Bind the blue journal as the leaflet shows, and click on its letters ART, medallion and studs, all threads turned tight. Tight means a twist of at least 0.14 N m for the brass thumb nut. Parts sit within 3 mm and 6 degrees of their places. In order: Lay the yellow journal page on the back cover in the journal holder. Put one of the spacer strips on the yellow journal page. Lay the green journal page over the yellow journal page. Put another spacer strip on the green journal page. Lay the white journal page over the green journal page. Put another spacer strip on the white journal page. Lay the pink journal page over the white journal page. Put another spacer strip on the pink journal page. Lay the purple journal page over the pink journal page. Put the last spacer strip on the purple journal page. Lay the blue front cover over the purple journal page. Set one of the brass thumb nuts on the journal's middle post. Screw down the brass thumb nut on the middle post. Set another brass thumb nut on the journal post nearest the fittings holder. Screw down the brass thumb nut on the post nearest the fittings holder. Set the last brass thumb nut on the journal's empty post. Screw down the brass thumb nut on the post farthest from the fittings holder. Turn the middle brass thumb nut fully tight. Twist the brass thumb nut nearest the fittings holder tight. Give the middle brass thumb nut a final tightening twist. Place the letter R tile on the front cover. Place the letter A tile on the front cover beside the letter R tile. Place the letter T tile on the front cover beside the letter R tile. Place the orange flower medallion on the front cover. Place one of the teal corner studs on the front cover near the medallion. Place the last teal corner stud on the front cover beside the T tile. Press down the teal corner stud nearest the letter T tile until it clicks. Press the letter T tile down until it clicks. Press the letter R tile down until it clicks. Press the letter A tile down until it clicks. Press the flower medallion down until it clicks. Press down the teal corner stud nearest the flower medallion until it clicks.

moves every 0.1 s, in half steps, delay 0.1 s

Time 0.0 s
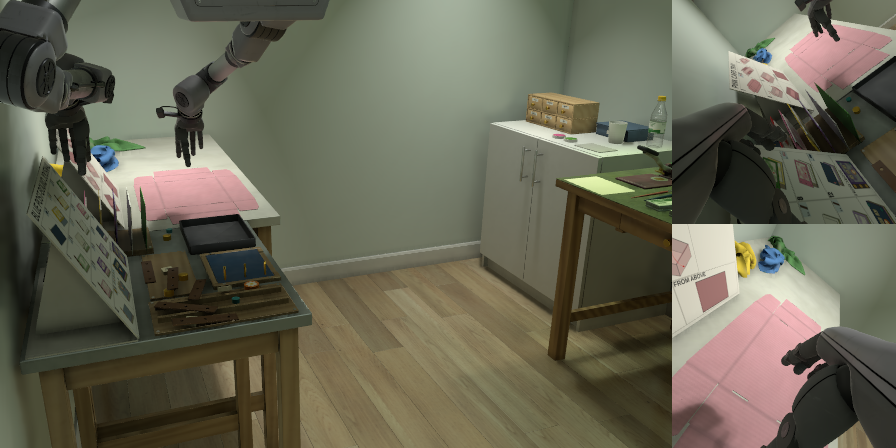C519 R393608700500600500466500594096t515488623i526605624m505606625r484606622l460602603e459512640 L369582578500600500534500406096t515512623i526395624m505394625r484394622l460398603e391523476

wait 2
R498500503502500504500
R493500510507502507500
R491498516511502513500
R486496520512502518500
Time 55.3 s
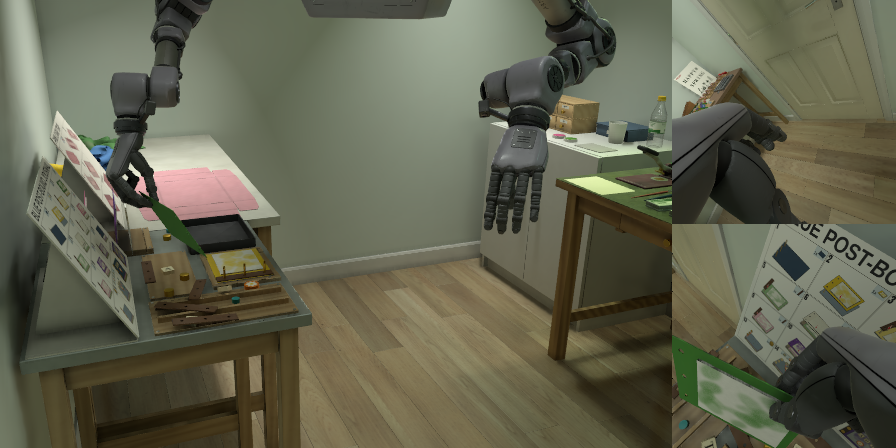C519 R410599569560580505434552446000t515540624i521554625m505554625r488543555l472541551e409507651 L568582498500600500542500591096t515512623i526395624m505394625r484394622l460398603e625523586

R558552591540522447500
R562554593540522447500
R561552590540520447500
R561552590540520447500
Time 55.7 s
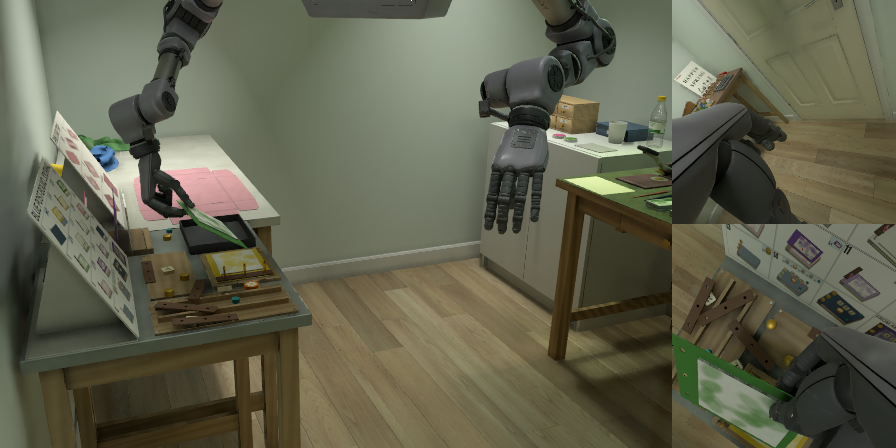C519 R424610589587548511455586477000t515540624i521555625m505554625r488543555l472541551e416515652 L568582498500600500542500591096t515512623i526395624m505394625r484394622l460398603e625523586

R563554591540520447500
R561554590540520450500
R547538565528514464500
R529522538516508477500
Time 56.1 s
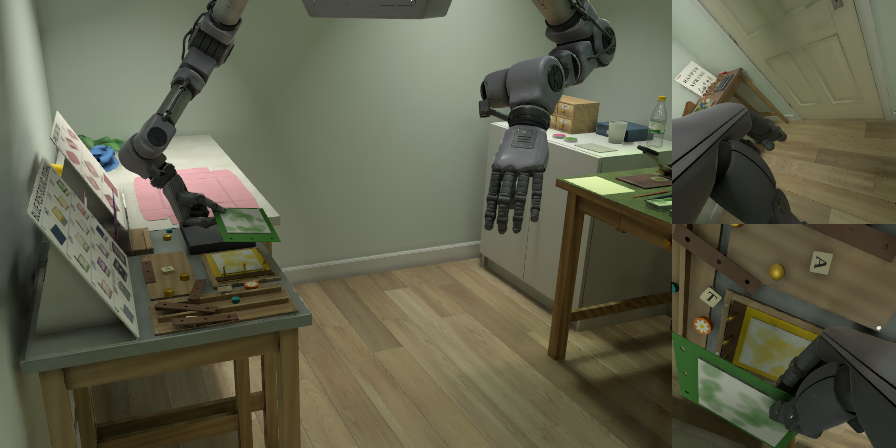C519 R437619606599513506486599505000t515540624i521555625m505554625r488543555l472541551e428529649 L568581498500600500542500591096t515512623i526395624m505394625r484394622l460398603e625523586

R512510518510502490500
hold
hold
hold
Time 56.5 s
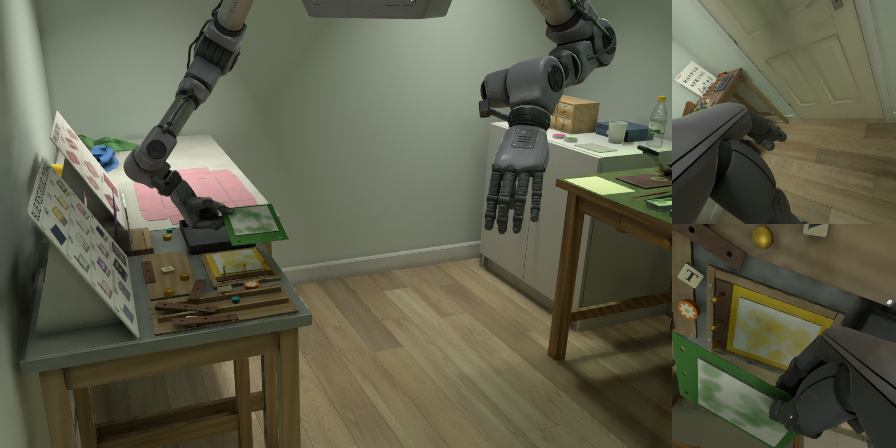C519 R438620608599509505491599510000t515540624i521555625m505554625r488543555l472541551e430531648 L568582498500600500542500591096t515512623i526395624m505394625r484394622l460398603e625523586

hold
R499500502
R498500503
hold
hold
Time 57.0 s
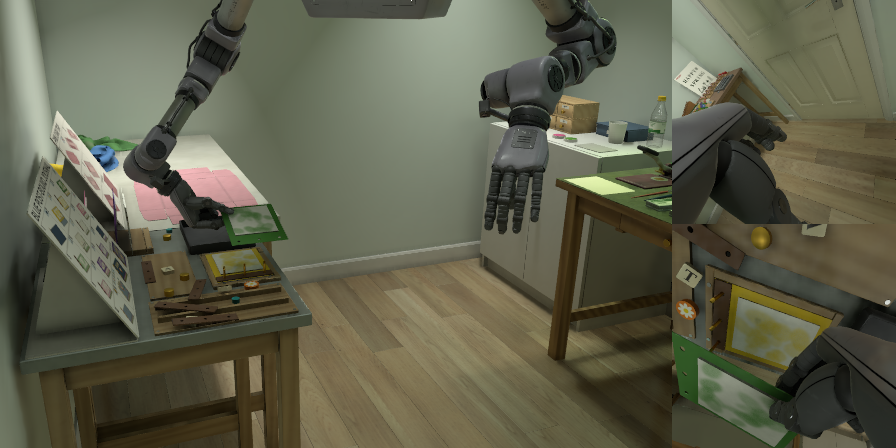C519 R438620609599509505491599510000t515540624i521555625m505554625r488543555l472541551e430531648 L568582498500600500542500591096t515512623i526395624m505394625r484394622l460398603e625523586

hold
R496508499
R490516497498500499500
R485522494
R480528493497498500500
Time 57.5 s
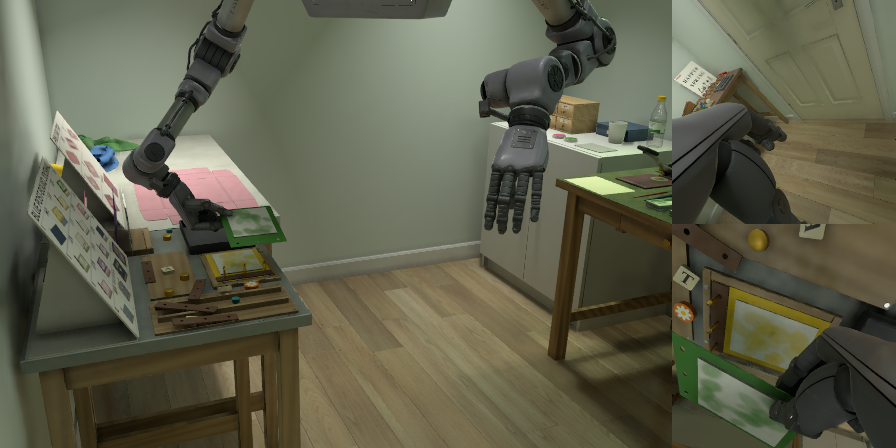C519 R436622608600508505491599509000t515540624i521555625m505554625r488543555l472541551e430534645 L568582498500600500542500591096t515512623i526395624m505394625r484394622l460398603e625523586

R479530492496498499500
R479530492497498498500
R479528492498498499500
R481528492
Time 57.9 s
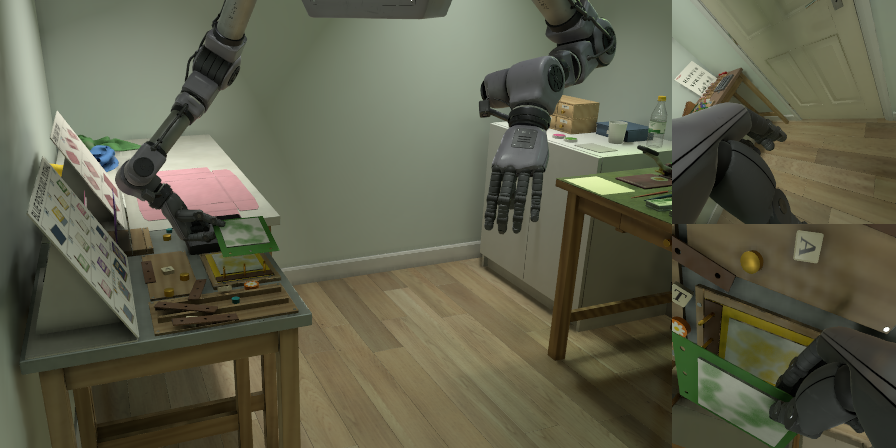C519 R431629606600507506492599507000t515540624i521555625m505554625r488543555l472541551e431541636 L568582498500600500542500591096t515512623i526395624m505394625r484394622l460398603e625523586

R485524494497498500500t503523490i499485493
R490516497
R494508498500498500500
hold
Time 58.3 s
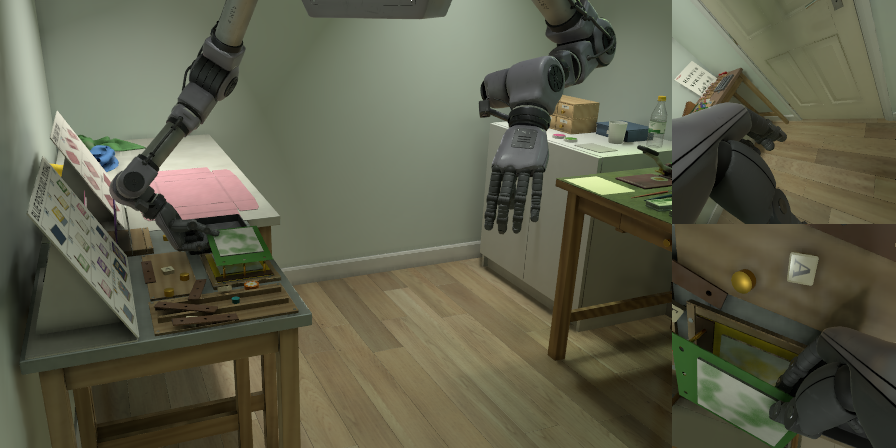C519 R429633606599507507493600506000t515540624i521554625m505554625r488543555l472541551e430544630 L568582498500600500542500591096t515512623i526395624m505394625r484394622l460398603e625523586

R500502500
hold
hold
R501502498
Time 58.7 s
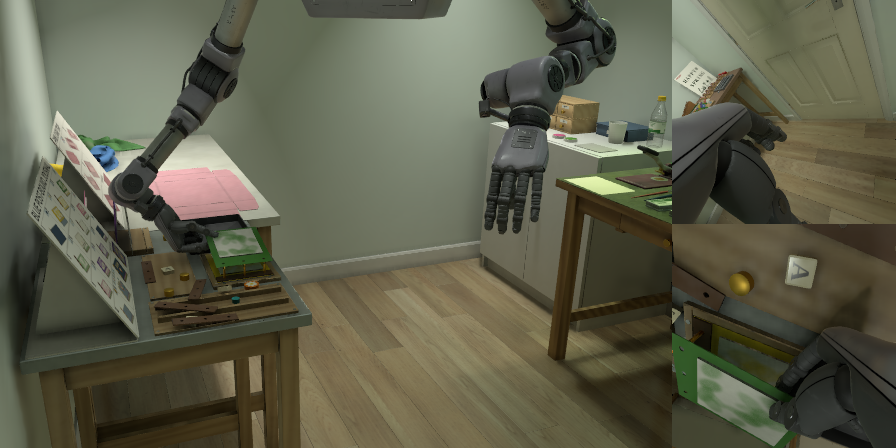C519 R429633606599507508492600506000t515540624i521554625m505554625r488543555l472541551e430544629 L568582498500600500542500591096t515512623i526395624m505394625r484394622l460398603e625523586

R501506498501498498500
R500508497
R498506499503500500500
R499504502506500502500
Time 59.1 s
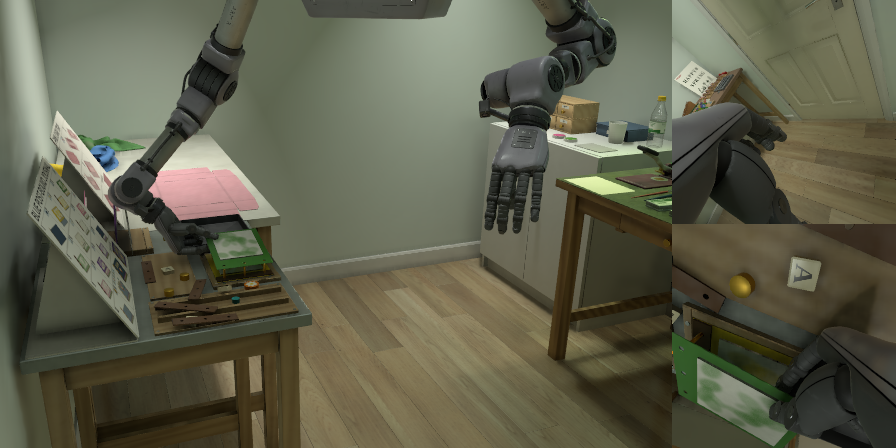C519 R429634605599506508493599507000t515540624i521554625m505554625r488543555l472541551e431545627 L568582498500600500542500591096t515512623i526395624m505394625r484394622l460398603e625523586

R501502498509500504500
R501502498508500503500
hold
hold
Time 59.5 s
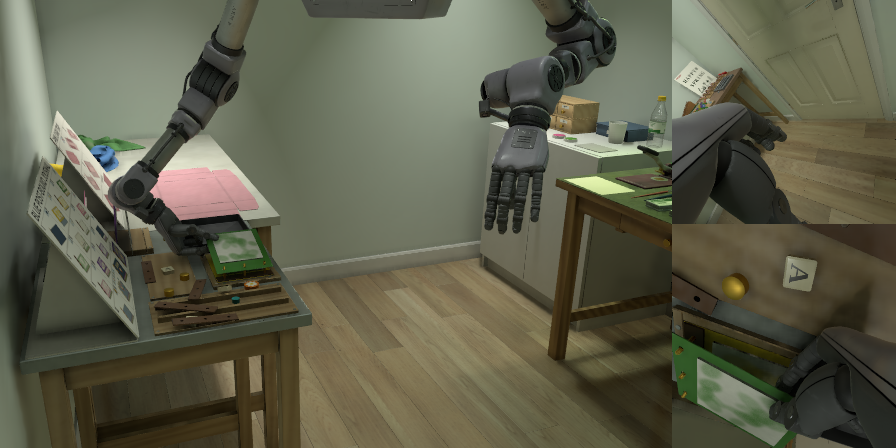C519 R429635605599508509491599512000t515540624i521554625m505554625r488543555l472541551e431546627 L568582498500600500542500591096t515512623i526395624m505394625r484394622l460398603e625523586

hold
R501498496508500503500
R502498494517500507500t502518493i499489495m500492496
R502502494514498515500t501506498i500496499m500497499
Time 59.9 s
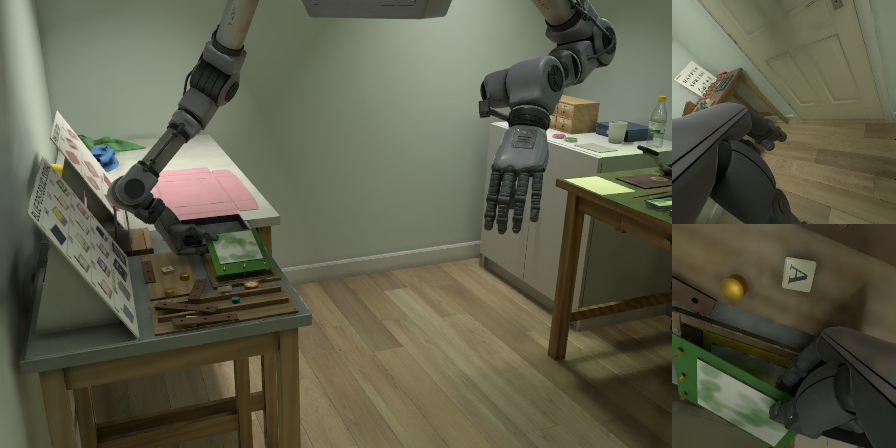C519 R429635604599511509487597519000t515540624i521554625m505554625r488543555l472541551e432546627 L568582498500600500542500591096t515512623i526395624m505394625r484394622l460398603e625523586

R501504496507496525500t500499500i500501500m500501500
R498506499498494530500
R497508500490492532500i500501500
R496506499484492533500t500500499i500501500m500500499
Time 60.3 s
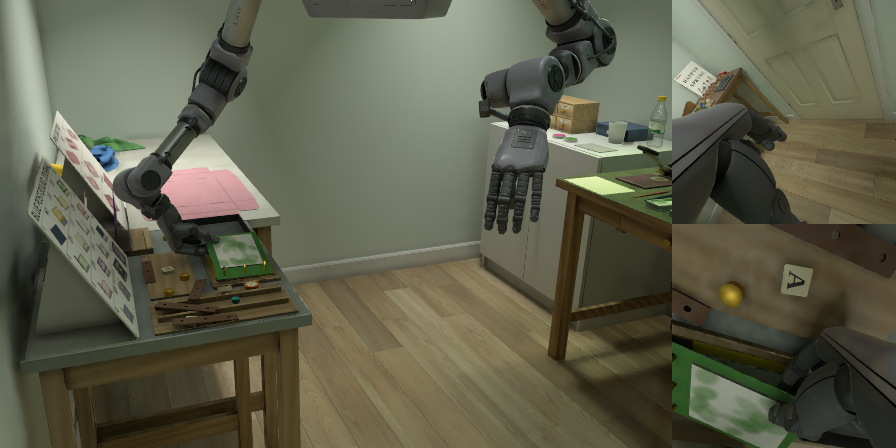C519 R428637604594530513468593516003t515538624i521556625m505556626r488543555l472541551e437543636 L568582498500600500542500591096t515512623i526395624m505394625r484394622l460398603e625523586

R494506498482494532500t500498500i500503500m500503500
R493504500479496529500t500495500i500505500m500506500r500499503l500499502
R491504499476498527500t500495500m500506500r500497506l500499504
R488502499478498524500m500503500r500498507l500499504
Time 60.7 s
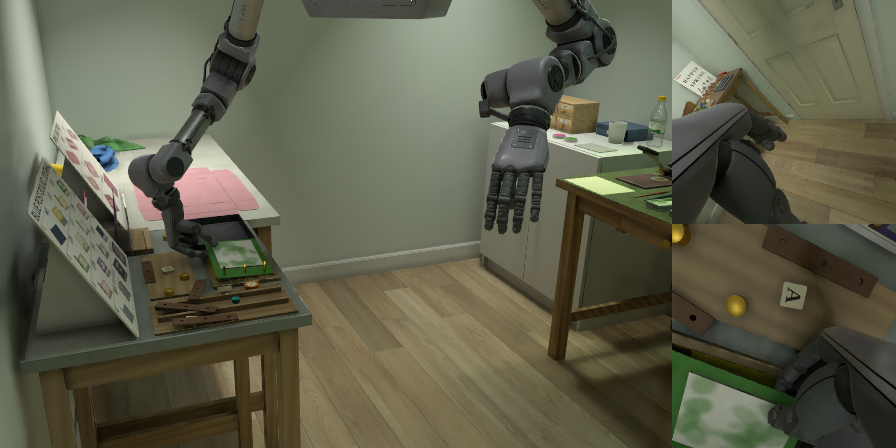C519 R426639604584553510447585501012t515534624i522561625m505561625r488541558l472540553e440538646 L568582498500600500542500591096t515512623i526395624m505394625r484394622l460398603e625523586

R482500494485498521500r500499506l500499505
R476484493493500517500m500499500r500500504l500499504
R475468487496498512500r500500503l500499503
R486464468492488514500l500499502
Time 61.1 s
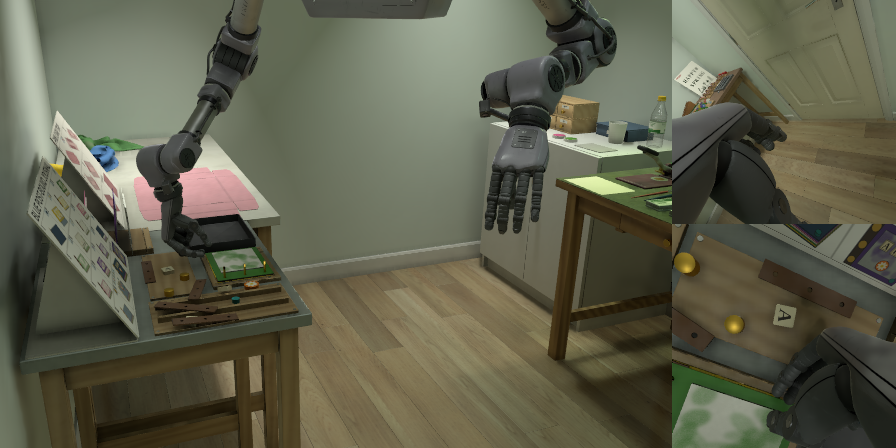C519 R421636602577564507436577494014t515532624i522561625m505562625r489540565l473539558e439533651 L568582498500600500542500591096t515512623i526395624m505394625r484394622l460398603e625523586

R498468447486476520500
R507474439483470520500l500499501
R506474440484470518500
R504480453488478514500
